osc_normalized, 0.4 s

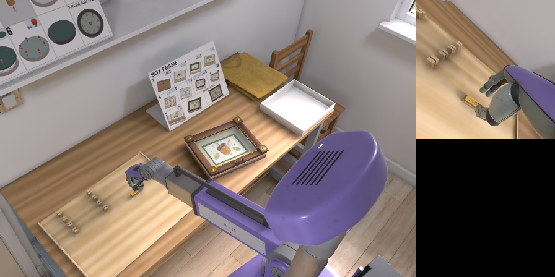R 720 157 61, 0 0 -100, 98 19 0, 25, tips 15 27 122, 24 67 123, 6 68 123, -9 31 78, -18 32 70. Base. Camera -173 553 1390, 52 -44 -73, -60 -80 6

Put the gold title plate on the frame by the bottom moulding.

[-0.001, -0.010, 0.000, 0.000, 0.000, 0.000, 0.46, 0.000, 0.000, 0.000, 0.000, 0.000, 0.000, 0.000, 0.000, 0.000, 0.000, 0.000, 0.000, 0.000, 0.000, 0.000, 0.000, 0.000, 0.000]
